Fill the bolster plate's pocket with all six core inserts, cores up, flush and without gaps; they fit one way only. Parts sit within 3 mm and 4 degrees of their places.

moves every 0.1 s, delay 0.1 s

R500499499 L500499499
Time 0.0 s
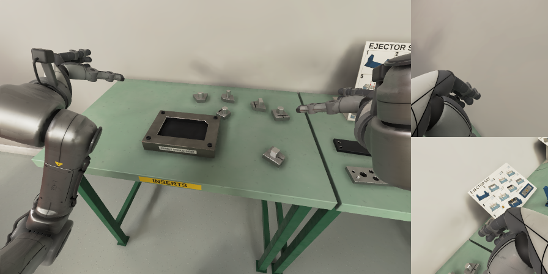C542 R567558343465541584593501538104t509490633i525612635m507613635r489613631e628497265 L438549368552523582582516444104t509510633i525388635m507387635r489387631e404623295

B502503500
B507512500
B514524500
B521536499
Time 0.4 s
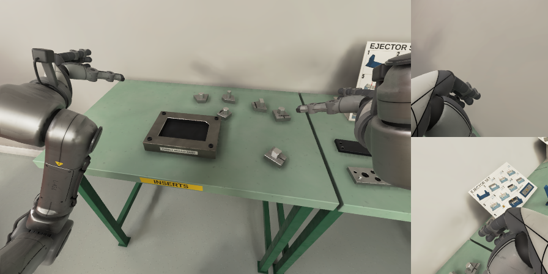C542 R567559343465540584592501538104t509490633i525612635m507613635r489613631e627497265 L437548368551523583581517445104t509510633i525388635m507387635r489387631e403623295

B526546499
R496499500 L496501500 B530553500
B532556500
B532556499
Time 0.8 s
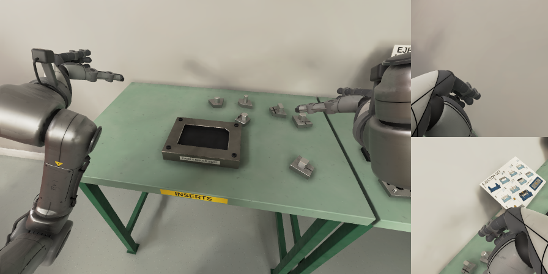C542 R567558343465541584592501538104t509490633i525612635m507613635r489613631e628497265 L437549368551523582582516444104t509510633i525388635m507387635r489387631e404623295

B531554499
B528548500
B523540500
B517530500
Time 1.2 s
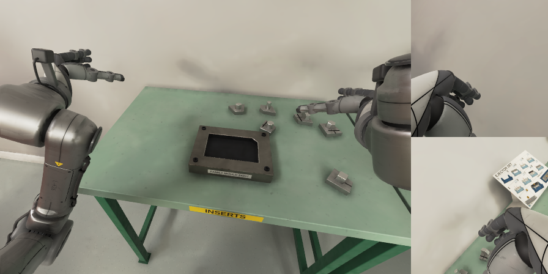C543 R567558343465541584593501538104t509490633i525612635m507613635r489613631e629497264 L438549368552523582582516444104t509510633i525388635m507387635r489387631e405623294

B510518500
hold
hold
hold
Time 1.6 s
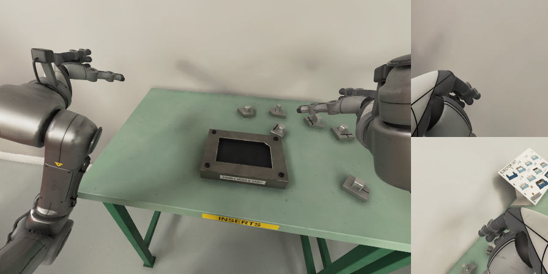C543 R567558342465541584593501538104t509490633i525612635m507613635r489613631e629497264 L438549367552523582581516444104t509510633i525388635m507387635r489387631e405623295

hold
hold
hold
hold
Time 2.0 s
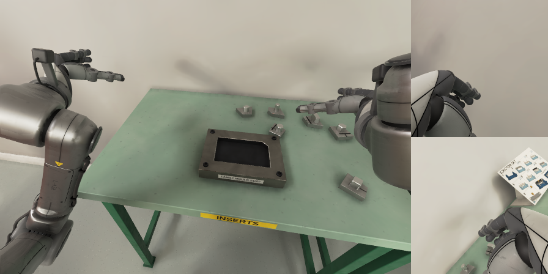C542 R567558343465541584592501538104t509490633i525612635m507613635r489613631e628497265 L438549368552524582582516444104t509510633i525388635m507387635r489387631e404623295

hold
hold
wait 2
Ri499500500m500496500
Ri497500500m499475496r499483501
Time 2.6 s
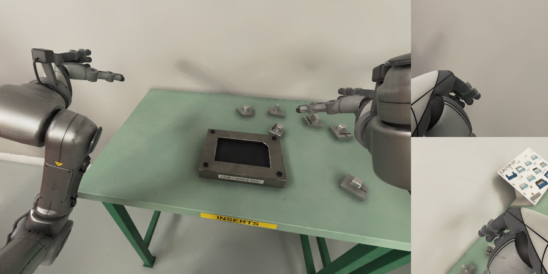C542 R567558343465541584592501538104t509490633i525612635m507613635r489613631e628497265 L438549368552523582582516444104t509510633i525388635m507387635r489387631e404623295

Ri494500500m499446477r499454491
Ri493500499m500444458r500435460
Rm501466455r501452443
Rm501488473r502480454
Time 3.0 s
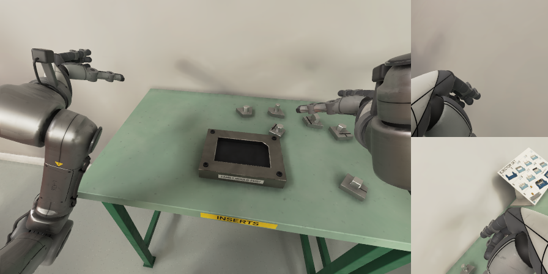C542 R567558343465541584592501538079t509490633i519612635m505559612r488563619e628497265 L438549368552523582582516444104t509510633i525388635m507387635r489387631e404623295

hold
Rm500499494r501500494
Rr500500498
hold
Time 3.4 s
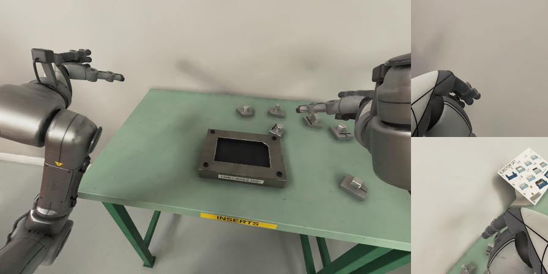C542 R567558343465541584592501538074t509490633i517612634m506547583r490543572e628497265 L438549368552523582582516444104t509510633i525388635m507387635r489387631e404623295

R500499499
R502499499500500499500
R505498500500501498500
R510496501499502497500e501498494
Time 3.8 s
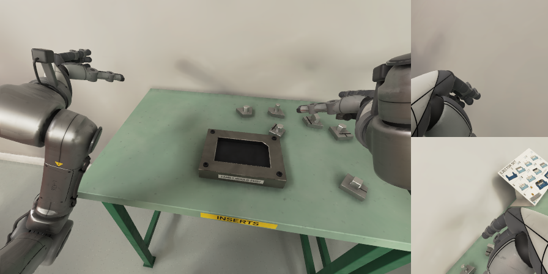C542 R568558343466541584593500538074t509490633i517612634m506547581r489543572e628497264 L438549368552523582582516444104t509510633i525388635m507387635r489387631e404623295

R515495502499503496500e502497491
R519494503499504495500e503498489
R522494503498505495500e504499488
R526493504497505494500e506499485
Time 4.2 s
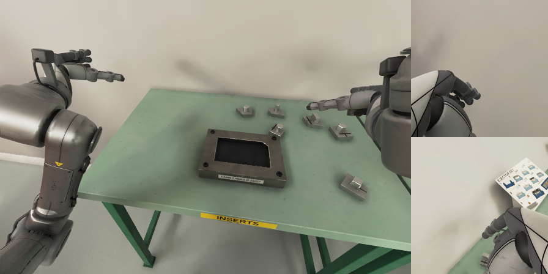C542 R576557345473545585594494533074t509490633i517612634m506547581r489543572e630497259 L438549368552523582581516444104t509510633i525388635m507387635r489387631e404623295

R530492504496506493500e507499482
R534493503496506493500e507501481
R537494502495507494500e509503480
R539494501494507494500e510504480
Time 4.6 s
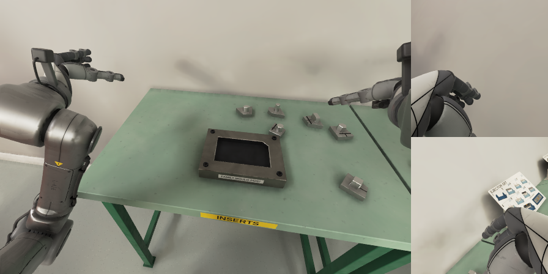C542 R588555346483552584596488527074t509490633i517612634m506547581r489543572e633497253 L438548368552523582581516444104t509510633i525388635m507387635r489387631e404623295

R540495500493506495500e510506479
R540498500492505496500e511509480
R540501500491505496500e512512482
R539505500491504497500e512515485
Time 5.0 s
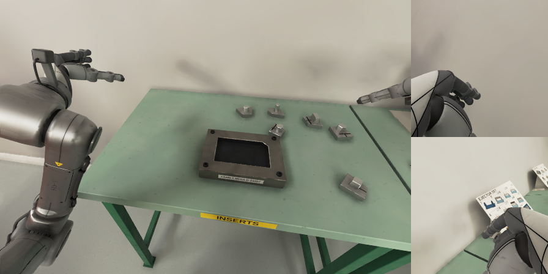C542 R605554347492561579597485521074t509490633i517612634m506547581r489543572e638501243 L438549368552523582581516444104t509510633i525388635m507387635r489387631e404623295

R536508500490502499500e512517486
R533511501489500500500e512518489
R529515502488498500500
R524519504488496500500e512522498
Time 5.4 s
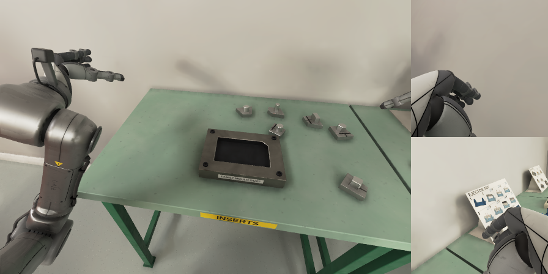C542 R619559347494573569597487522074t509490633i517612634m506547581r489543572e644510237 L438548368552523582581516444104t509510633i525388635m507387635r489387631e404623295

R518521506488493501500e513526502
R512523508488491501500e513529507
R505524511489489501500e512530512
R499526514489487501500e510529517
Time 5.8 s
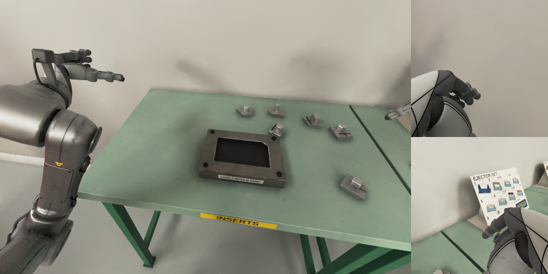C542 R626569350486583554594493534074t509490633i517612634m506547581r489543572e649519237 L438549368552523582581516444104t509510633i525388635m507387635r489387631e404623295

R493524517490485500500e507525522
R489523518490484499500e505521524
R486521518491484498500e502517527
R483517519492483497500e500513528
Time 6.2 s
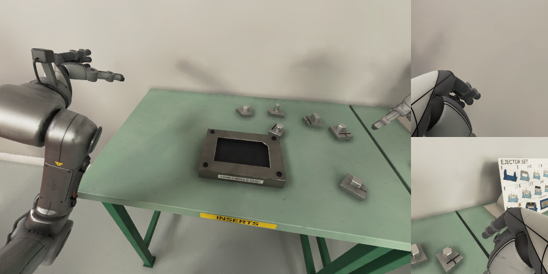C542 R623580357477590536584500554074t509490633i517612634m506547581r489543572e652528245 L438549368551524582582516444104t509510633i525388635m507387635r489387631e403623295

R482515519492482496500e498509529
R482513519493482495500e496506530
R482510518494483494500e494501529
R482507517495484494500e493498527
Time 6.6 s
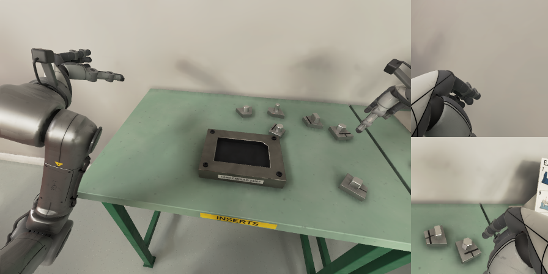C542 R616587365475595519568503574074t509490633i517612634m506547581r489543572e651532256 L438549368551524582582516444104t509510633i525388635m507387635r489387631e403623295

R483504516496485493500e492496526
R485503514497486493500e491494524
R487501513497487493500e491493522
R489499511497488493500e491492520
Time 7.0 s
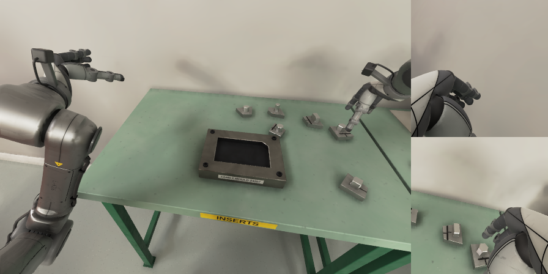C542 R610589371481598509551502586074t509490633i517612634m506547581r489543572e648530266 L438548368551524582582516444104t509510633i525388635m507387635r489387631e404623295

R491498510498490494500e491492518
R493497508499491494500e492492514
R494497507499493495500e493493512
R496496505499494496500e494494510
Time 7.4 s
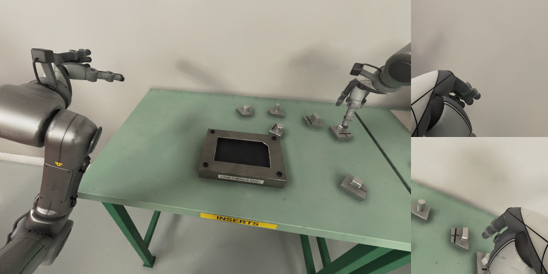C542 R607589375490599503537501593074t509490633i517612634m506547581r489543572e644526274 L438548368551523582582516444104t509510633i525388635m507387635r489387631e404623295

R497497503499496497500e495496508
R498498502500497497500
R498498501
hold
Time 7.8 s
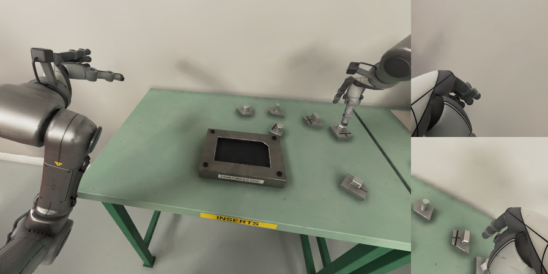C542 R606588377494600502532500595074t509490633i517612634m506547581r489543572e643524275 L438548368551523582582516444104t509510633i525388635m507387635r489387631e404622295

hold
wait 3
R499497498
hold
hold
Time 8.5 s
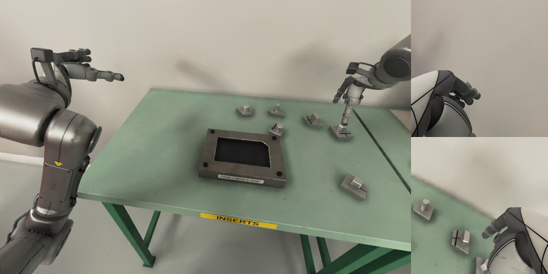C542 R606588377494600502533500595074t509490633i517612634m506547581r489543572e643524275 L438548368552523582581516444104t509510633i525388635m507387635r489387631e404622295

hold
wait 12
R505504505499496495500t500503500i499497501
R511509511497491489500t501506501i500490502
R517516518496487484500t502509500i500487501
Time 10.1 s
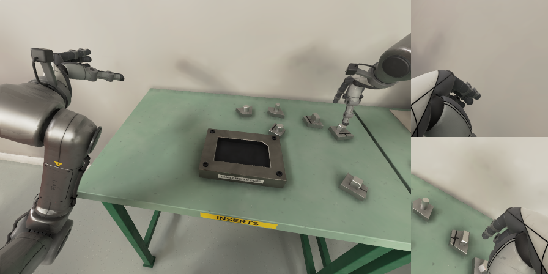C542 R609589379501600500527500596068t509493634i516608635m506547581r489543572e642525278 L438548368551523582582516444104t509510633i525388635m507387635r489387631e404622295

R520519521496484480500t502510500i500487500
R521520520498484480500t502510500i500490500
R519519517499486482500t502510500i500490500
R516518512500490487500t502510500i500490500
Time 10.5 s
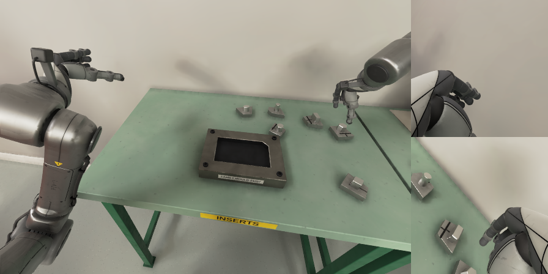C543 R619598387527596498506501600048t511506634i516592635m506547581r489543572e639528285 L438548368551524582582516444104t509510633i525388635m507387635r489387631e404622295

R511515508501493491500t502510500i500490500
R506508503t502510500i500495500
R501502500t501504500i500496500
R499499499500500499500t500502500
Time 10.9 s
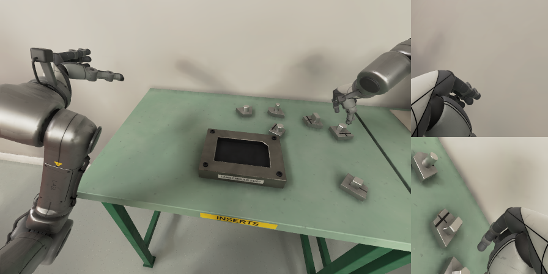C543 R622602390534594500499500600033t513517634i516584635m506547581r489543572e638530287 L438548368552524582581516444104t509510633i525388635m507387635r489387631e403622295

Rt500501500
R499499499500500500500t500502500
R500500498t500503500i500495499m500500499r500500499
R505509498t500500501i500499500
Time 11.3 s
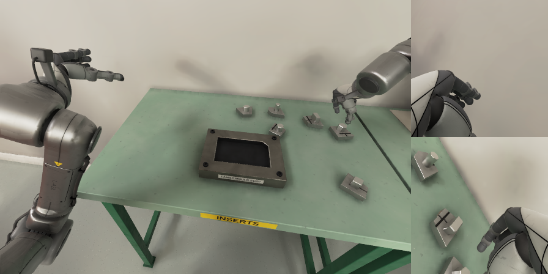C543 R622602390535594500499500600030t513518634i517582635m506547581r489543572e638530287 L438548368552523582582516444104t509510633i525388635m507387635r489387631e404622295

R510518498t501503500i500497500
R511523499t501504500i500497500e500508503
R509521499t501505500i500496500e499508505
R506516499t501504500i500496500m500500501e499507504
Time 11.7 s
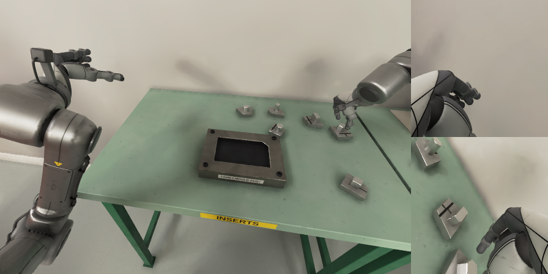C543 R626611389535594500499500600024t514523634i517577635m507547580r489543571e639533288 L438549368551524582581516444104t509510633i525388635m507387635r489387631e403623295

R504512499t501504500i500496500e499507504
R502506499t501504500i500496500e498503504
Ri499496500e499502502
Rt500504500i499496500
